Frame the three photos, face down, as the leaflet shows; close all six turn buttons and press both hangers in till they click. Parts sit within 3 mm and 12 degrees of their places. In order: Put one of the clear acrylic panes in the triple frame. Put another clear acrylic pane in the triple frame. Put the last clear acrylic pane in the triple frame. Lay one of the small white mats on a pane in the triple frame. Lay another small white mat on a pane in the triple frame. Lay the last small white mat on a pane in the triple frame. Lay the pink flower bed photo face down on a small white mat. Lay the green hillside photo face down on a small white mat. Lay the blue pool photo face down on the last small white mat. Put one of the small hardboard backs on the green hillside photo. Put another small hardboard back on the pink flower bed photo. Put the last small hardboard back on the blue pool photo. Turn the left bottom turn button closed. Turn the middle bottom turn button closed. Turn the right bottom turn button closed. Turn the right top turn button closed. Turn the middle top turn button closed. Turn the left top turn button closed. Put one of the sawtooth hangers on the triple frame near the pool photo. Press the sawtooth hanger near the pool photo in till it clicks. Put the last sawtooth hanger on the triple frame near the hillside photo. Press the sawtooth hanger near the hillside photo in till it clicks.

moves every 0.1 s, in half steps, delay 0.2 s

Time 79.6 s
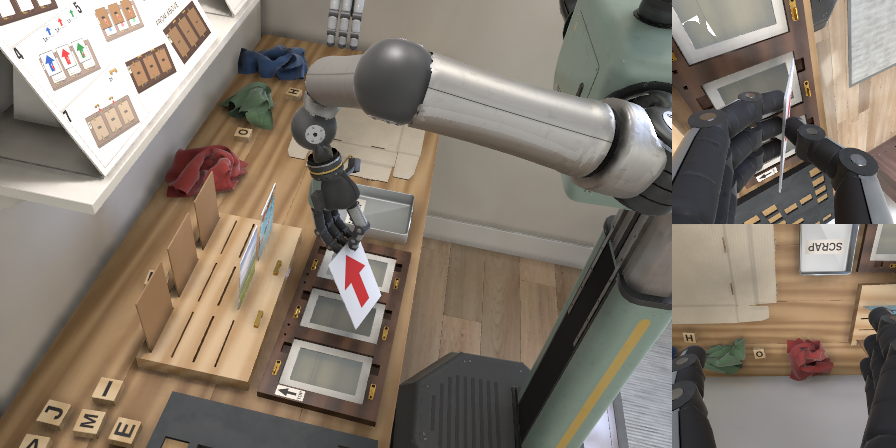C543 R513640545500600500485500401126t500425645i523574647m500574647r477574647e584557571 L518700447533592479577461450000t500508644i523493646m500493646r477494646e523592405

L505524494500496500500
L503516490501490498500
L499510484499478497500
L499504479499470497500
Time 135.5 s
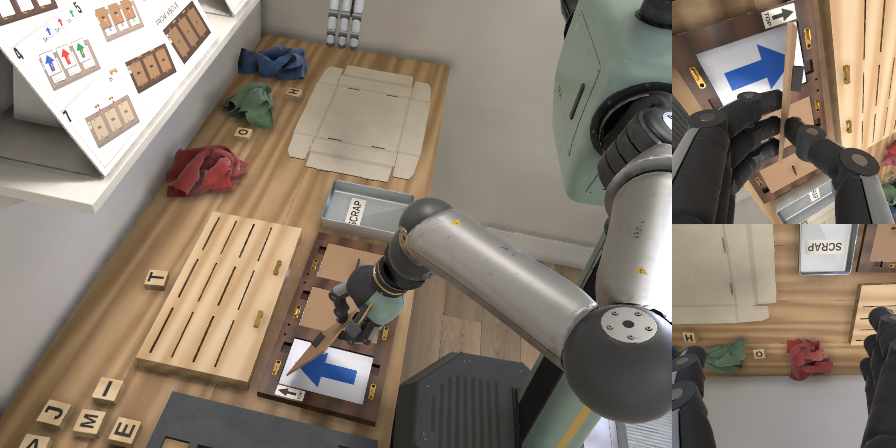C543 R513640544500600500485500401126t500425645i523574647m500574647r477574647e584556570 L516699401468592521422462549000t500508643i523492646m500492646r477492646e569608322

L504506502499500502500
L503516504498500504500
L501522503498500504500
L498526504498498504500
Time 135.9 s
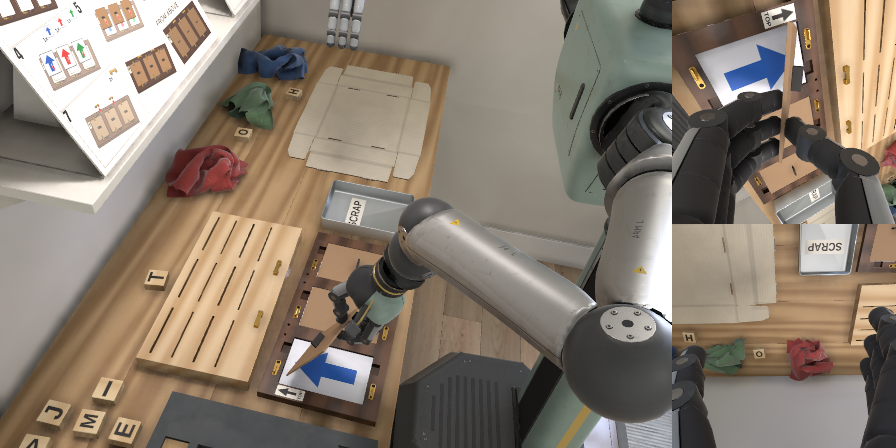C543 R513640544500600500485500401126t500425645i523574647m500574647r477574647e584556570 L517700402467592520422461550000t500508644i523492646m500492646r477493646e568609323

L499522506500494504500
L498514513501488503500
L496506518501478503500
L496502522500470504500
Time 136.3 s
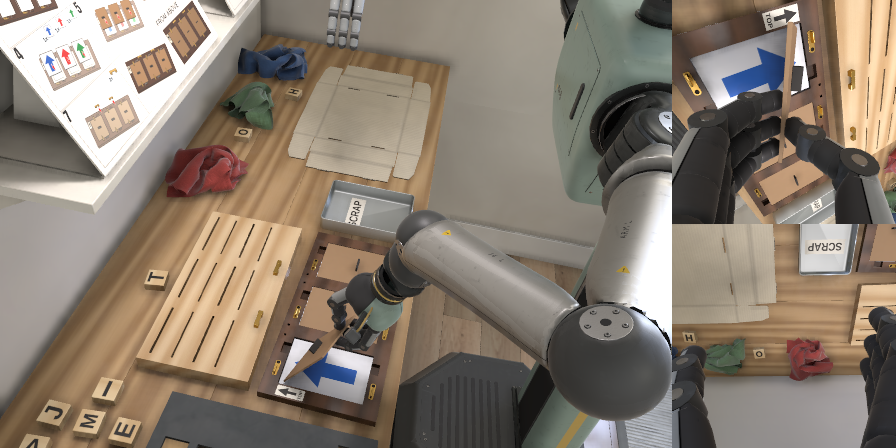C543 R513640544500600500485500401126t500425645i523574647m500574647r477574647e584556570 L516706402464592519422460547000t500508644i523492646m500492646r477493646e565610324

L495500524500468504500
L496500522501470503500
L497500516501478503500
L500500509501488503500
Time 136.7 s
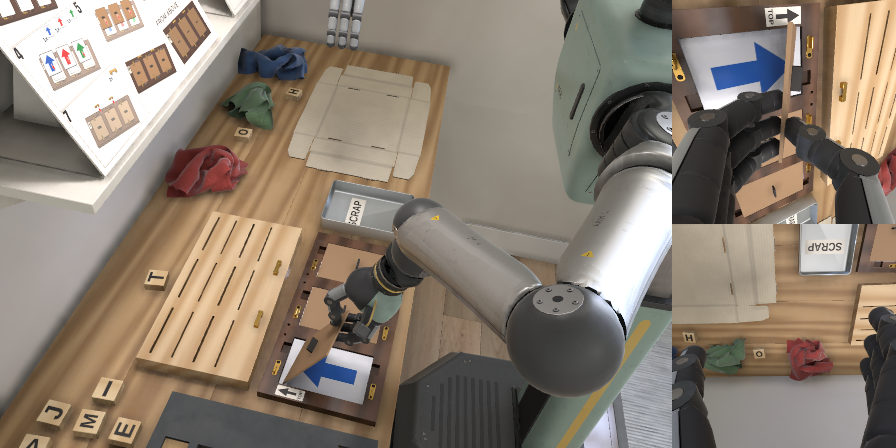C543 R513640544500600500485500401126t500425645i523574647m500574647r477574647e584556570 L514706407459591511414458529000t500508644i523492646m500492646r477493646e553609332

L503500504499494502500
hold
L502498501500500500500
hold
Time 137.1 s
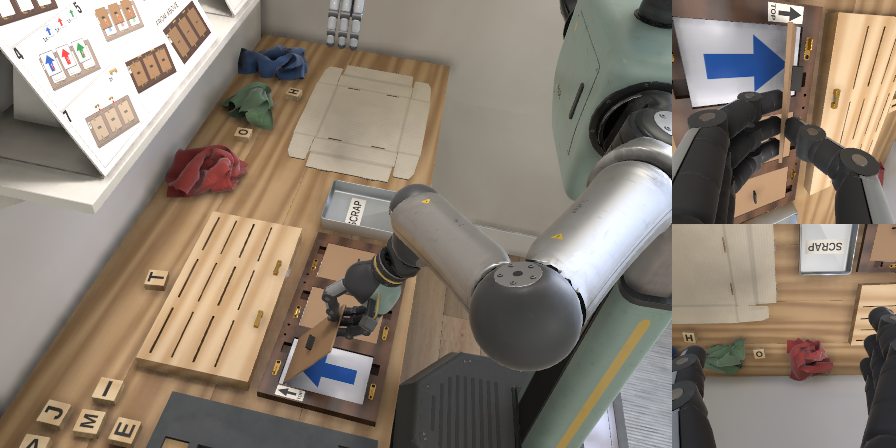C543 R513640544500600500485500401126t500425645i523574647m500574647r477574647e584556570 L514707409457590508413457522000t500508644i523492646m500492646r477493646e550609335

Lt500493498i500507497m500506498r500507497
L505502498502500501500t500498499i500502499m500502499r500502499
L513510497503500499500t500501500i500499500m500499500r500499500
L523524494502500496500e506510492
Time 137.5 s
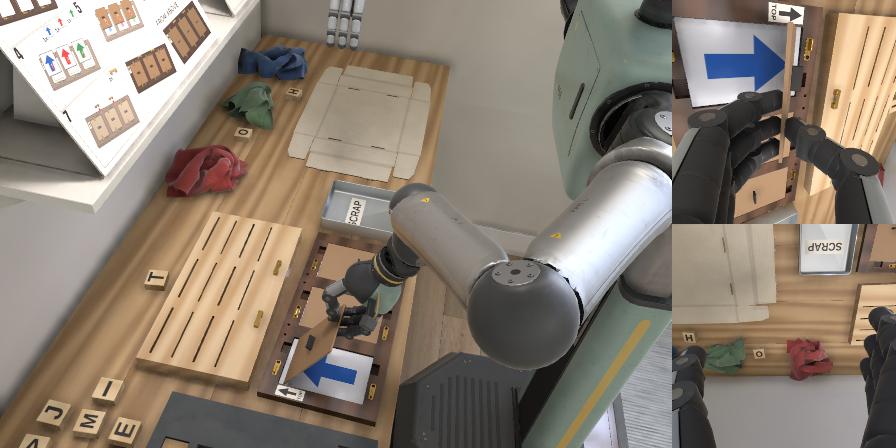C543 R513640544500600500485500401126t500425645i523574647m500574647r477574647e584556570 L514707409457590508413457522000t500508644i523492646m500492646r477493646e550610335

L532538493501500494500t500501500i500499500m500499500r500499500e504512495
Re495500496 L535550493499500493500i500499500m500499500r500499500e504524495
L532556493500500491500t500503500i500497500m500497500r500497500e507540499
L527562495500500491500t500508500i500492500m500492500r500492500
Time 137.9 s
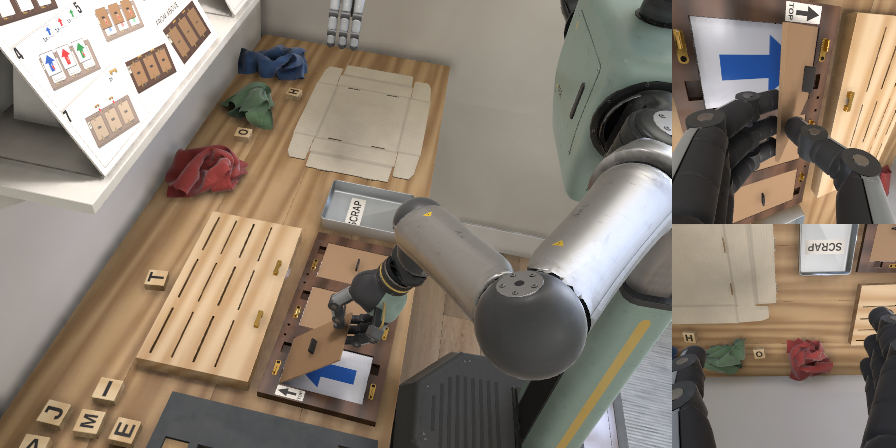C543 R513640544500600500485500401126t500425645i523574647m500574647r477574647e583555571 L519713407460591509411459521002t500510644i523490647m500490646r477491647e552613334

L520558496499500493500t500514500i500488499m500488499r500488499
L518550495498500495500t500516500m500489499r500488499
L518536495t500509500i500494500m500493500r500493500
L522520495t500503501r500498501
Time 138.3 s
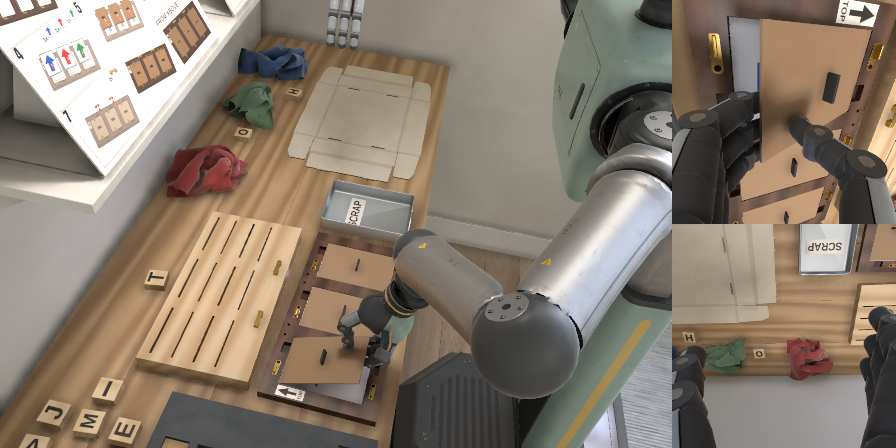C543 R513640544500600500485500401126t500425645i523574647m500574647r477574647e584556570 L524727406466594508409465521018t500518644i523482646m500482646r477482646e552621334

L525506494m500500501
L522500495
L514500498
L509500500
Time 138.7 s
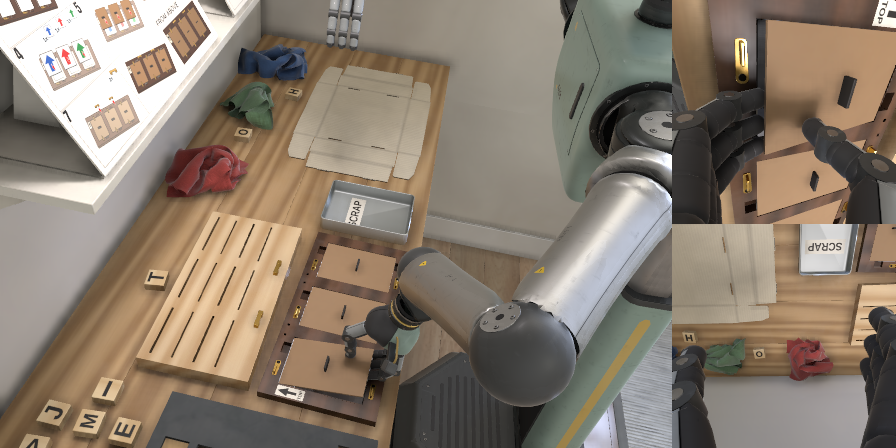C543 R513640544500600500485500401126t500425645i523574647m500574647r477574647e584556570 L528731405466594508409465521029t500524645i523478647m500477646r477478647e554623333

hold
hold
hold
L501490498499500497500
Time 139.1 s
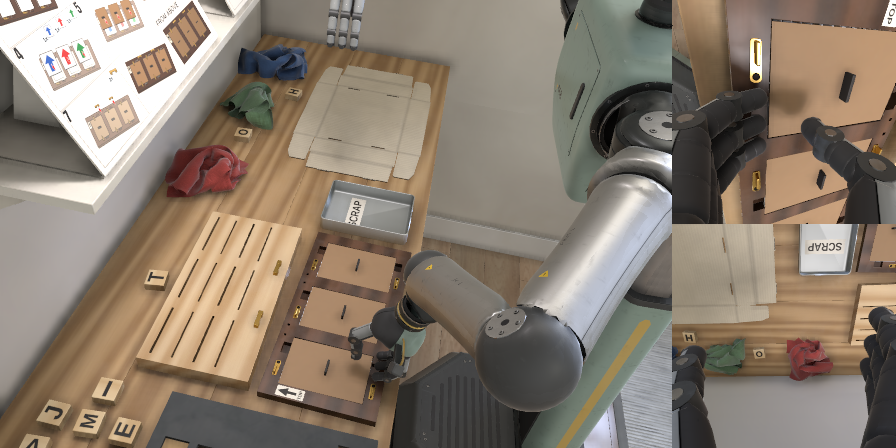C543 R513640544500600500485500401126t500425645i523574647m500574647r477574647e584556570 L529731405466594508409465521028t500523645i523478647m500478647r477478647e554623333

L501484494499500493500
L500482482494500479500
L500482469492500467500
L498484468493500465500
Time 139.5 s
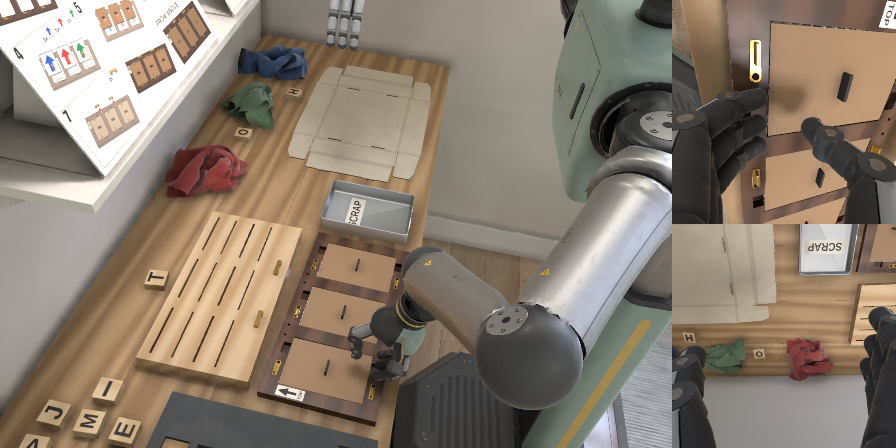C543 R513640544500600500485500401126t500425645i523574647m500574647r477574647e584556570 L530729404471595507407470522028t500523645i523478647m500478647r477478647e553620333

L499490475494500472500
L502494487495500484500
hold
hold
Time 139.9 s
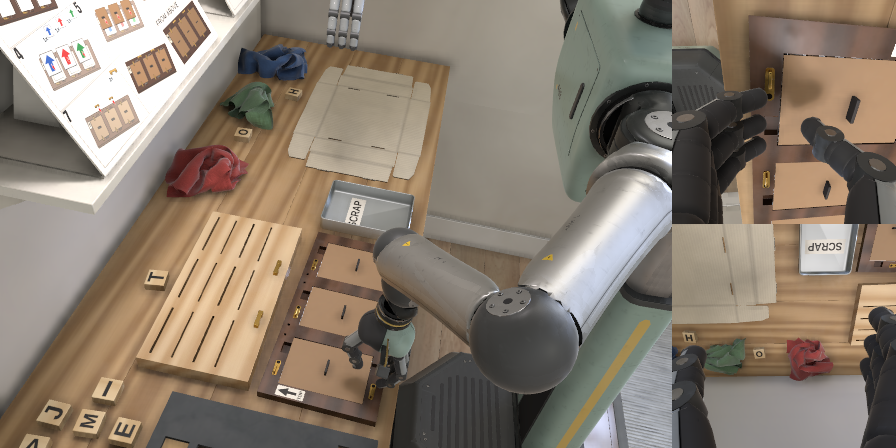C543 R513640544500600500485500401126t500425645i523574647m500574647r477574647e584556570 L529727398492600502403492523028t500523645i523478647m500478647r477478647e551617335

Lt500501500r500499500
Lt500508502i500489503m500493502r500488503
L500500500t500525505i500462503m500476504r500466504
Lt500538503i500435492m500459502r500439494
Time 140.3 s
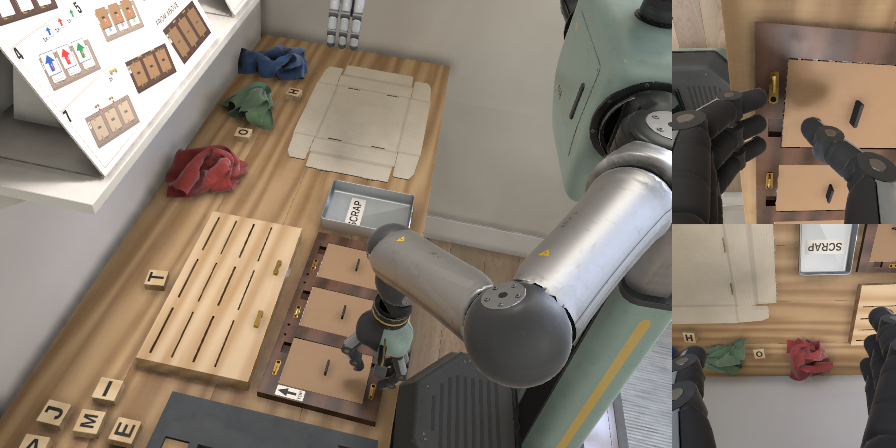C543 R513640544500600500485500401126t500425645i523574647m500574647r477574647e584556570 L530726398493600502403493523030t500524645i523477647m500477647r477476647e550617335

Lt500543499i500432481m500456498r500434483
Lm500468496r500451480
hold
Lt500512496i500491492r500489491
